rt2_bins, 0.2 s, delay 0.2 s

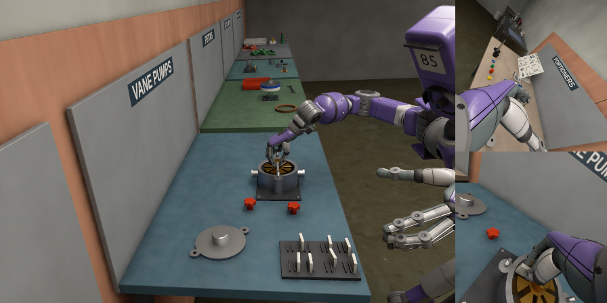R 558 -285 110, 4 3 -100, 100 -4 3, 4, tips 15 37 124, 24 55 126, 6 56 125, -10 42 57. L 400 406 397, 95 -20 -22, -13 -95 29, 96, tips 15 12 123, 21 -106 124, 4 -106 125, -13 -107 122. Base. Camera 572 873 698, 13 -90 -42, -99 -12 -6

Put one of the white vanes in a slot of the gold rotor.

0 128 128 123 125 128 127 255 128 128 128 128 128 128 128 128 128 128 128 128 128 128 128 128 128 128 0 128 128 128 128 128 128 128 128 128 128 128 128 128 128 128
